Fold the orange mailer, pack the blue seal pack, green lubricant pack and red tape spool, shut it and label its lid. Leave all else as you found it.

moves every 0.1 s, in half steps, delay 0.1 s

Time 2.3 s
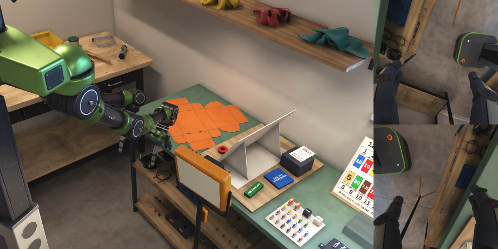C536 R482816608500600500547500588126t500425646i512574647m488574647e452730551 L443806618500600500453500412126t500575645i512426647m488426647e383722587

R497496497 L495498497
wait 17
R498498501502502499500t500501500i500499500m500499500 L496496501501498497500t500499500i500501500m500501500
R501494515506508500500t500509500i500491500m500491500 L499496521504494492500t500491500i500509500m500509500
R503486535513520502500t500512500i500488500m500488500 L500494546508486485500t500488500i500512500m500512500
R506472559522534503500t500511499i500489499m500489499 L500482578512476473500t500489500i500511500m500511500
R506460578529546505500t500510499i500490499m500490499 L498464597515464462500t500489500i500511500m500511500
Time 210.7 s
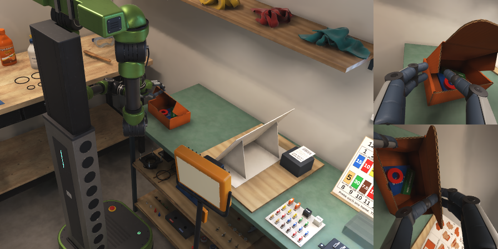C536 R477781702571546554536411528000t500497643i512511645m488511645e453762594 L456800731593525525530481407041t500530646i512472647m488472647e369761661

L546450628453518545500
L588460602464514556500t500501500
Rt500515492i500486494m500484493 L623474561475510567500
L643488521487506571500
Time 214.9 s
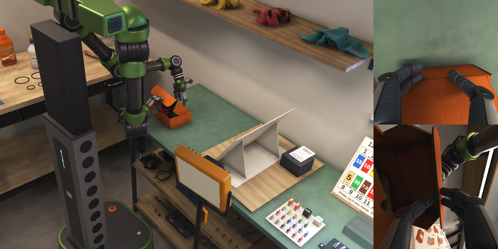C536 R478798702575465557472406479014t500488644i512519645m488519646e453762593 L506814727509600501546497411050t500534646i512467647m488467647e419745699

Rt500495501i500506501m500504500
Rm500501500
hold
Ri500499500m500497500 Lm500499500
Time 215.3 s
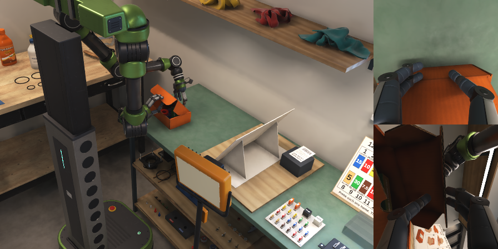C536 R478798702575466557472406479028t500482645i512527647m488527647e453762593 L506814727509600501546496411050t500535646i512467647m488467647e419745699

Rm500496499
Ri500497500m500495499
Rm500494499
Ri500496500m500493499
Ri500496500m500493499
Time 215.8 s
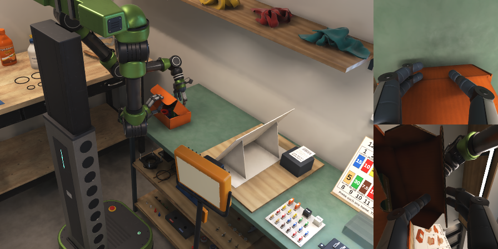C536 R478798702575466557472406479027t500481645i512526647m488525647e453762593 L506814727509600501546496411050t500535646i512467647m488467647e419745699

Ri500496500m500493499
Rm500493499 Lt500500499
hold
Ri500497499m500494499
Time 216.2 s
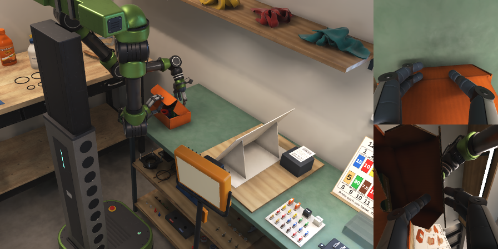C536 R478798702575466557472406479024t500481645i512524647m488523647e453762593 L506814727509600501546496411050t500534645i512467647m488467647e419745699

Rm500494499
R499502498500502500500 L501498497503502501500
R499506498500504500500 L505496496505504503500t500501501
R499512498499504503500 L509496495506504504500
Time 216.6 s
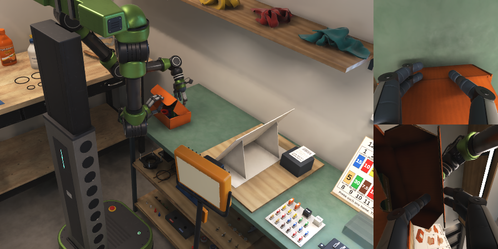C536 R478798702575466556472406480024t500481645i512523647m488522647e453762593 L506814727508600502545498411050t500534645i512467647m488467647e420745699

R500514500496502506500i500499499
R503516501493502511500 L504496499503502501500
R505516503490502514500i500499500m500495498
R504518501485500519500i500499500 L499494498504500501500t500499500
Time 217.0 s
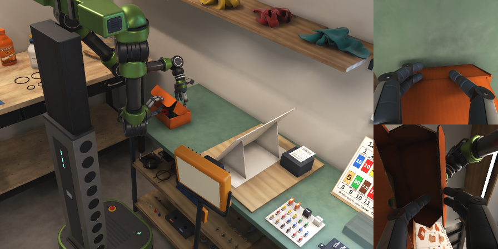C536 R478800702577471556476404483024t500481645i512523646m488522647e453762594 L507813727507600503544500410051t500535646i512467647m488467647e421744699

R503518501481500527500 L497490497511498503500
R500516500477500533500i500499500 L493482492517494501500
R499512498474500538500 L485474486520490498500
R499506496471500541500 L477468480519490494500
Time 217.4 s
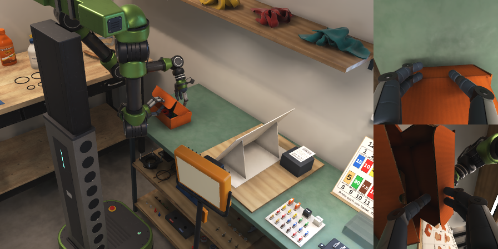C536 R479804703580490558491401494024t500481645i512523647m488523646e454762591 L507811726506599511546507412050t500534646i512467647m488467647e419747696

R499504498471500541500m500493499 L469462476516494491500
R501498502469500542500 L462460473511498490500
R506494504468500544500 L459460471
R506494506467500547500i500499500 L462470474503498497500
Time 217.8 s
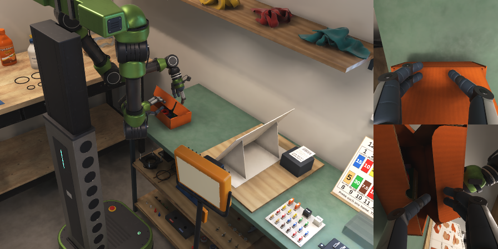C536 R479804702580518558514402511023t500481645i512523646m488521646e454762589 L502805723511598519549511414049t500534645i512467647m488467647e409753690

R501504504465500549500i500501500 L470484478502498499500
R496514499466500551500m500499500 L475500481501496497500t500501500
R490518495465500549500m500501501 L478508484503496497500
R487518494469500546500i500501501 L479512486503494495500
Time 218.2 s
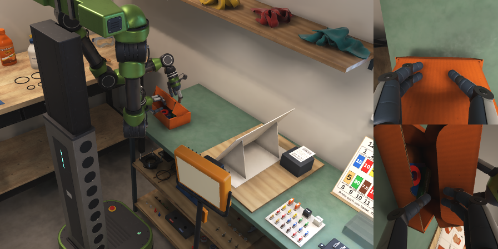C536 R478807702571549551539413529021t500481645i512522646m488517646e453762593 L498803720513597521551511415049t500533645i512467647m488466647e404755687

R487518492474498538500 L479514486504494494500m500501500
R484518490481500527500i500503502 L479518486504496492500t500502500
R481520487488500516500i500501501 L478522484505496490500
R475520483t500500499i500499500m500497499 L477526482503494491500
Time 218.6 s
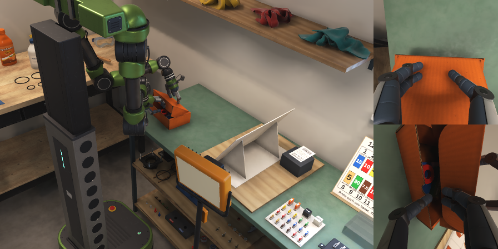C536 R476810700561566545553424539014t500487644i512519646m488518647e452762596 L496804719518595524554511417050t500534645i512467647m488466646e399757684

R470516478t500501499i500497499m500494498 L475530483503494491500t500502501
R467500469t500499500i500499500m500497499 L478534484499494492500
R464478453t500495502i500503502m500505501 L481536487498494492500m500502501
R467470450 L487532492496496493500m500501500
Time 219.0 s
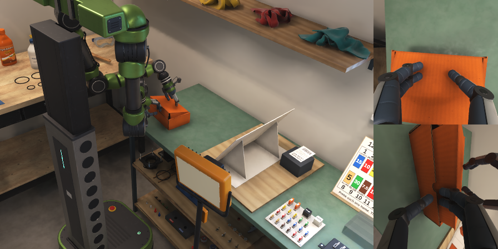C536 R471811696560567544554426539012t500485644i512516646m488514645e453762592 L494808717522594526558509419049t500533645i512467647m488467647e393759681

R477478461m500504501 L490532495496496495500
L492526496497498497500
L495520497m500499500
L496498499t500492500i500509500m500508500
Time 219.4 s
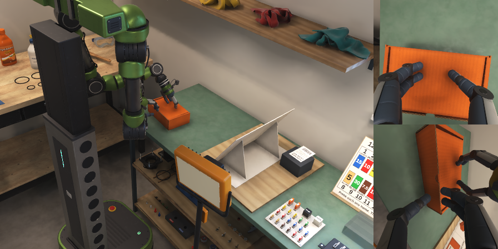C536 R468808691560567544554426539019t500481645i512518647m488518646e453762588 L493810716525594524559505420049t500533645i512467647m488468646e390760680

R500500500 L496470499t500488500i500512500m500512500
L497456499i500511500
L499458498t500496499i500504499m500503499
Lt500492497i500508498m500506498
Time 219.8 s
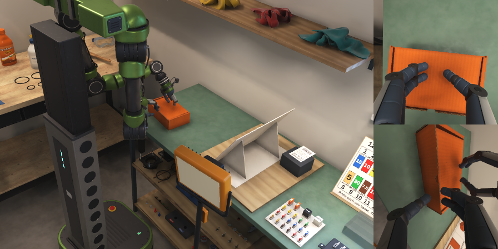C536 R468808691560567544554426540019t500481645i512518647m488518646e453762588 L493806716524594524559505420027t500522645i512478647m488478646e391760680

Lt500498500i500502500m500501500
Lt500495499i500504499m500504500
Lt500493498i500505498m500506499
Lt500502501i500498501m500500501
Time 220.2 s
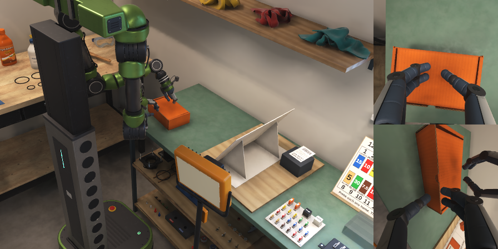C536 R468808691560567544554426540019t500481645i512518647m488518646e453762588 L492805716524594524559506420016t500516644i512483645m488482646e391760680

hold
R512498479501510504500 L484488522509512501500t500514502i500488501m500489501
R535498445505530509500 L457466562525532507500t500519501i500482500m500482500
R556498413507548515500 L430444603542550512500t500524500i500476500m500476500
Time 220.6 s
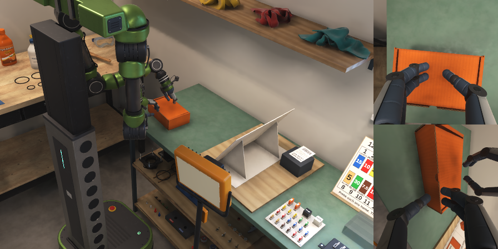C536 R470808688561568541558427536019t500481645i512518647m488518646e453761586 L490803719525593527554510417038t500528646i512473647m488474647e390760680

R570498393508560518500 L412432625553560514500t500519500i500481500m500480500
R573498388511564520500 L403428630558564517500m500488500
R574498385511566520500 L402428631561564518500
R569498394510560518500 L398424628563564519500
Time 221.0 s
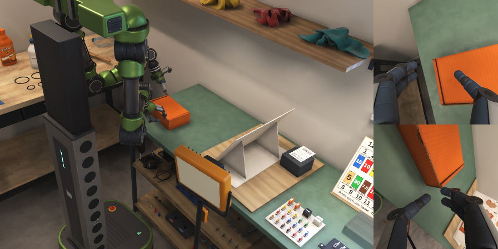C536 R482808671564573523574433510019t500481645i512518647m488518646e450759574 L476792740531584545522540411075t500547646i512455647m488455647e388760682

R558498412507550515500 L398420626566562521500
R539498439505536509500 L396414620569560524500
R521498466 L395408616569560526500
L393402610568558528500
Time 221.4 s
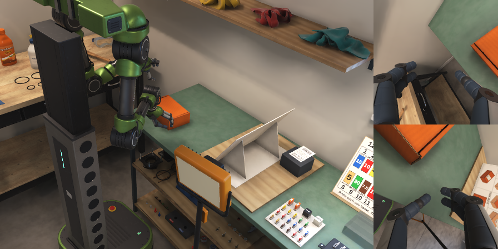C536 R490808659562577511578438490019t500481645i512518647m488518646e445758568 L460778761541568561487570430076t500547646i512455646m488454647e384761683

R501500496500502500500 L394396606568558528500
L394390602566556529500
L395386599566554529500
L397382597565554532500
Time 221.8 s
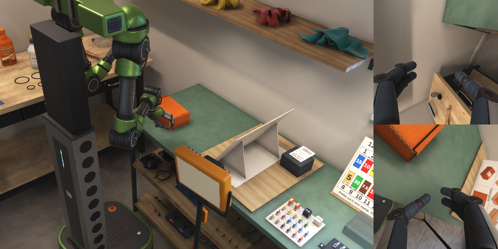C536 R490808658562577510578438489019t500481645i512518647m488518646e444758568 L444761778553551567458585468076t500547646i512455646m488454647e381761684

R499498498 L396380595565552532500
L406388585558548530500
L420406570548540524500
L444432548533528519500
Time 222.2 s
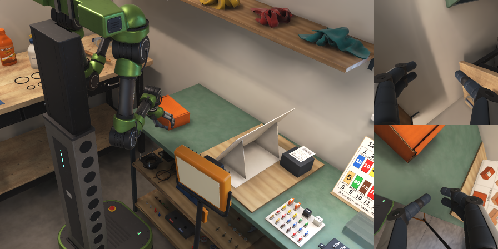C536 R490808658563577510578438489019t500481645i512518647m488518646e444758568 L429743792565539565442581510076t500547646i512455646m488454647e380760691

L468460525520514510500
hold
R499500496 L496494499
hold
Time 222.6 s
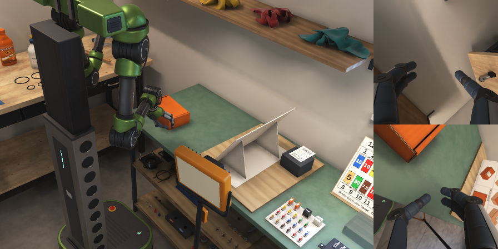C536 R490808658563577510578438489019t500481645i512518647m488518646e444758568 L425738796568537564439577520076t500547646i512455646m488454647e380759693

hold
hold
B500500497
B499499491
B499499484
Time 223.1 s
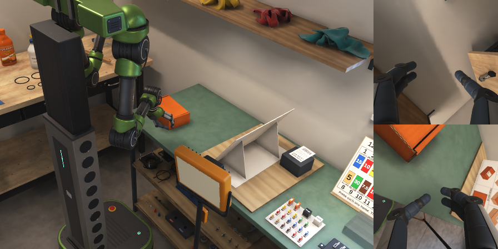C536 R490808658563577510578438489019t500481645i512518647m488518646e444757567 L426738796568537564439577521076t500547646i512455646m488454647e380759693

B498498477
B498498470
B497497464
B497496458
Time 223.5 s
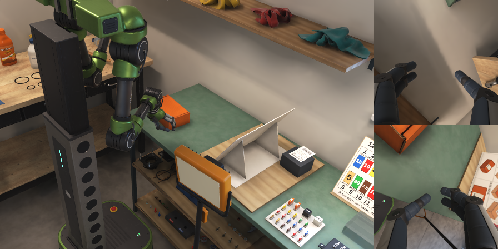C536 R493808650563577505577438483019t500481645i512518647m488518646e439757562 L439738792572537559441577525076t500547646i512455646m488454647e386759693

B497496452
B497496445
B496496440
B495495436
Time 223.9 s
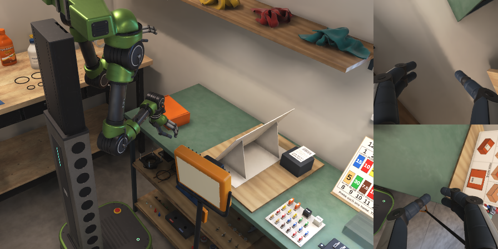C536 R496808634563577496574438472019t500481645i512518647m488518646e431757554 L464738782580537548445577533076t500547646i512455646m488454647e398759692

B495494431
B495494427
B494494423
B494494420
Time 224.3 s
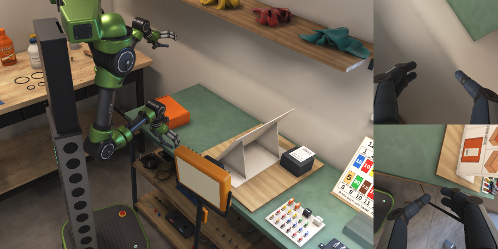C536 R497808611561577484567438458019t500481645i512518647m488518646e416757546 L495738763588537531453577544076t500547646i512455646m488454647e413759687

B494493417
B494493415
B493493413
B493494412
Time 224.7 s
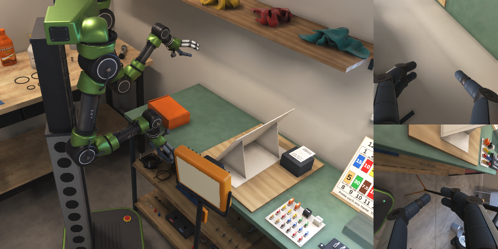C536 R493808584555577469554438443019t500481645i512518647m488518646e398757540 L527738732593537508465577554076t500547646i512455646m488454647e429759678

B493494411
B494493411
B494493411
B494493413
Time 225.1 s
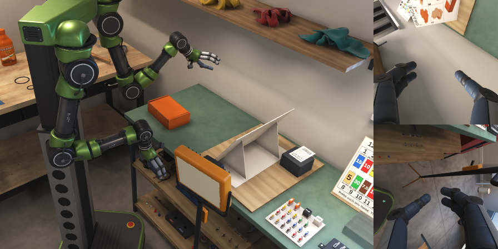C536 R480808557546577456538438431019t500481645i512518647m488518646e378757539 L551738691592537485480577561076t500547646i512455646m488454647e443759664

B493494414
B494494416
B494494418
B494494422
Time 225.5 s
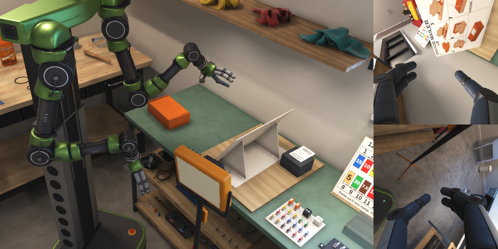C536 R462808535534577446520438424019t500481645i512518647m488518646e359757543 L565738648585537462495577564076t500547646i512455646m488454647e453759649

B494494425
B495494429
B496495434
B496495439
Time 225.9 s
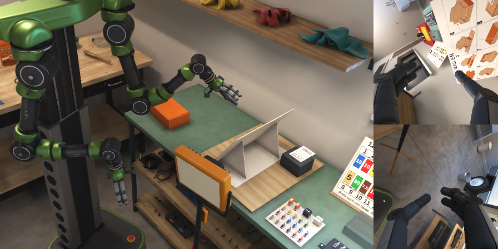C536 R443808520521577440503438421019t500481645i512518647m488518646e344757550 L567738609575537445509577564076t500547646i512455646m488454647e458759633

B496496444
B496496449
B497496455
B497496461
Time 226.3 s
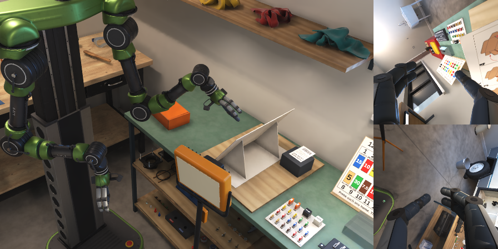C536 R427808512512577438491438422019t500481645i512518647m488518646e334757556 L563738580566537434519577561076t500547646i512455646m488454647e460759622

B498497467
B498498474
B499499481
B499499488
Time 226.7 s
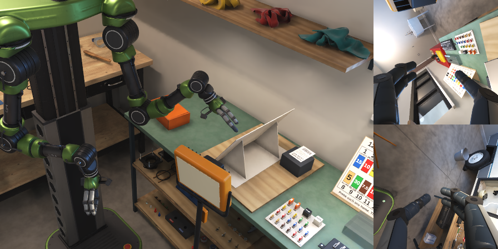C536 R417808508506577437484438423019t500481645i512518647m488518646e330757561 L559738564559537428524577560076t500547646i512455646m488454647e460759616

hold
hold
hold
hold
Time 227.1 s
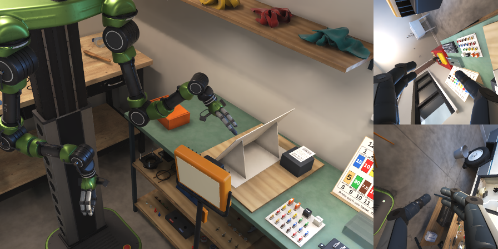C536 R416808508505577437483438423019t500481645i512518647m488518646e329757561 L558738561558537428525577559076t500547646i512455646m488454647e460759615

B502502500
B510508499
B522518498
B533528497
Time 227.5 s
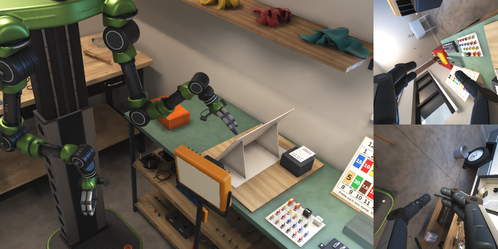C536 R419808507506577437482438423019t500481645i512518647m488518646e334757560 L561736560558536427526577559076t500547646i512455646m488454647e465759614

B541535496
B546538496
B546538496
B542535496
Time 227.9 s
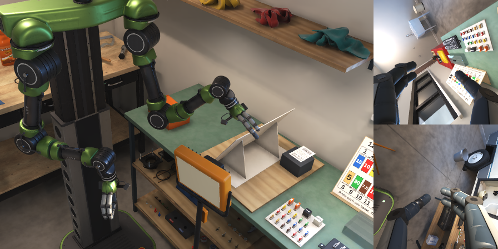C536 R444808503504577437482438423019t500481645i512518647m488518646e357758557 L587738554557537427526577559076t500547646i512455646m488454647e488759610

B534529496
B523520498
B511509499
hold
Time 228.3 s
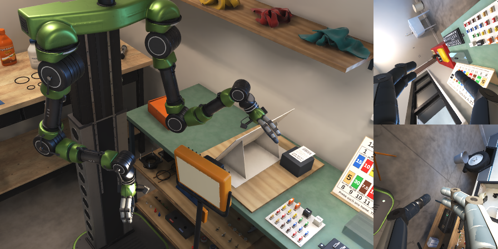C536 R457808501503577437481438424019t500481645i512518647m488518646e370757555 L601738551557537426526577559076t500547646i512455646m488454647e501759607

hold
hold
hold
hold
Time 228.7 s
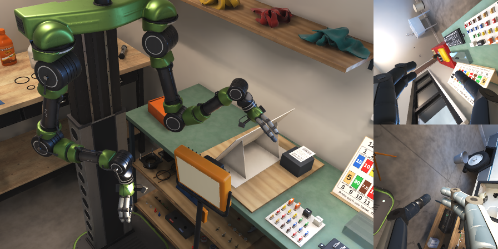C536 R454808501504577437481438424019t500481645i512518647m488518646e370757555 L598737551557536426527577558076t500547646i512455646m488454647e501759607

hold
hold
hold
hold
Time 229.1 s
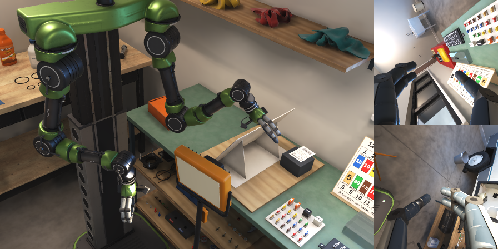C536 R456808500504577437481438424019t500481645i512518647m488518646e370757555 L600738551557537426526577558076t500547646i512455646m488454647e502759607

hold
hold
hold
L533522531520518502500
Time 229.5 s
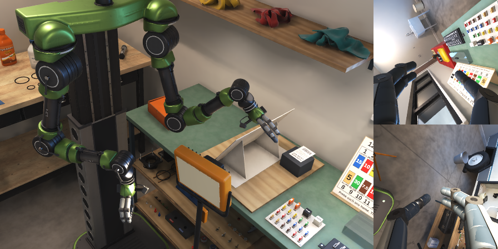C536 R455808500504577437481438424019t500481645i512518647m488518646e370757555 L599738551557537426527577559076t500547646i512455646m488454647e502759607

L567544563539536504500
L597560592552550506500
L607564602557556507500
L610560607555556507500
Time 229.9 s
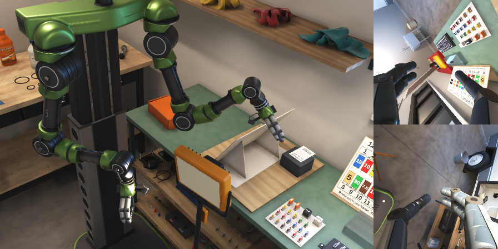C536 R455808500504577437481438424019t500481645i512518647m488518646e370757555 L611747562538556426539562567076t500547646i512455646m488454647e515755607

L610554607553558508500
L607546610551558507500
L606540613548558505500
L605536615547558504500
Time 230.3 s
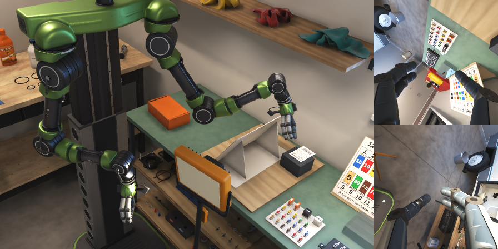C536 R456808501504577437481438424019t500481645i512518647m488518646e370757555 L629756580512576436560546566076t500547646i512455646m488454647e535745610

L603534618547558504500
L602530620549560501500
L596528622551560500500
L593528623554562499500
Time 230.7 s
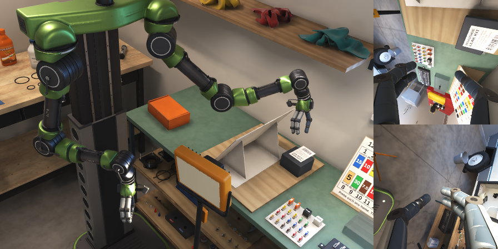C536 R456808501504577437481438424019t500481645i512518647m488518646e370757555 L646762600491590458579532552076t500547646i512454646m488454647e553729615

L584528622556560499500
L570524606549554497500
L550518583541542497500
L529510551526526496500
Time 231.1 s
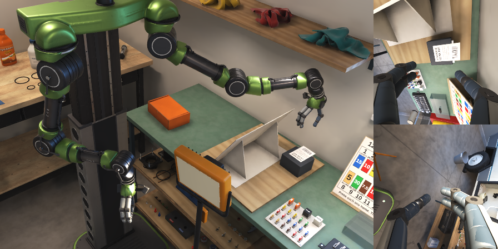C536 R456808501504577437481438424019t500481645i512518647m488518646e370757555 L658767618482598488592521532076t500547646i512454646m488454647e565711617

hold
hold
hold
hold
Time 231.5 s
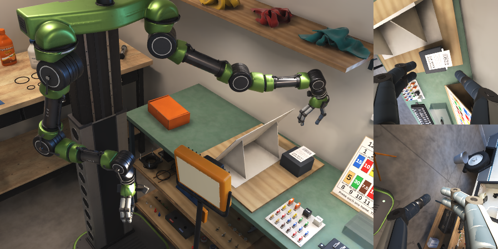C536 R456808501504577437481438424019t500481645i512518647m488518646e370757555 L660768622483598495594518528076t500547646i512454646m488454647e566709618

hold
hold
L496496499
hold
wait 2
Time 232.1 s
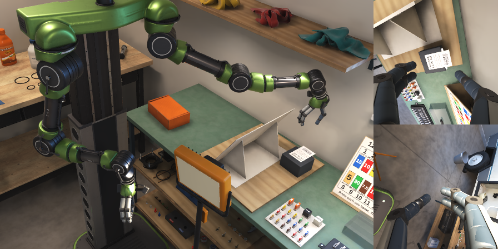C536 R456808501504577437481438424019t500481645i512518647m488518646e370757555 L660768622483598495594517528076t500547646i512454646m488454647e566709617

R496502501 L496500499
R496512501e502514499 L496510499e502508499
R496528501e502530499 L496526499e502524499
R498546501e502546499 L496544499e502540499
R497562499e502552499 L496558501e502548499
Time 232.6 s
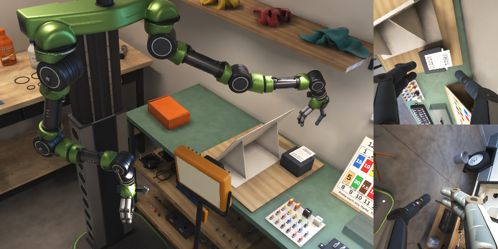C536 R455811501504577437481438424019t500481645i512518647m488518646e370761555 L660770621483598495594517528076t500547646i512454646m488454647e566712617

R497564499e502554499 L496562501e502548499
R497558499e502554499 L496556501e502548499
R498552501e502554499 L496550501e502548499
R496550501e502554499 L496548499e502550499
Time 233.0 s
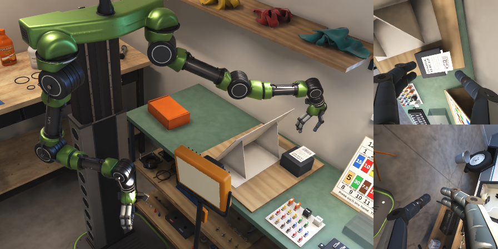C536 R456821501504577437481438424019t500481645i512518647m488518646e370769555 L660780621483598495594517528076t500547646i512454646m488454647e566721617

R496550501e502554499 L496548499e502550499
R498554501e502554499 L496550499e502550499
R498552501e502554499 L496548501e502548499
R498552501e502554499 L496550501e502548499
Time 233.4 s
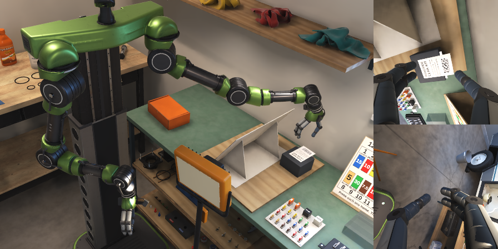C536 R455829501504577437481438424019t500481645i512518647m488518646e370778555 L660789621483598495594517528076t500547646i512454646m488454647e566730617

R498550501e502554499 L496548501e502548499
R498546501e502554499 L496544501e502550499
R498536501e502552499 L496532499e502546499
L496518499
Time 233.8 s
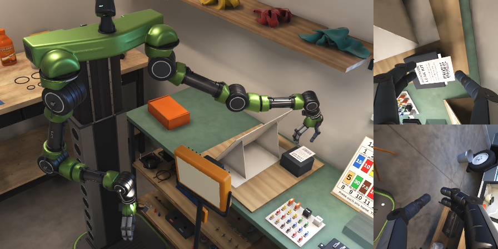C536 R456838501504577437481438424019t500481645i512518647m488518646e370787555 L660797622483598495594517528076t500547646i512454646m488454647e566738617

hold
hold
R496500499
hold
L496498501
